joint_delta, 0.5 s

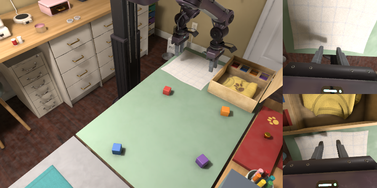R joints 81 -11 -123 67 -57 -3 -5, 451 83 62, 11 -1 -99, -7 -100 0, 36. L joints 76 23 -129 123 -56 -37 0, 228 97 62, 5 -1 -100, -7 -100 1, 37. Torso joints 854. Base. Camera 688 -844 759, -44 54 -72, 79 62 -1

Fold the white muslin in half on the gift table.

R474505516481493479475500 L482499500479511494481500 T499 B500500500
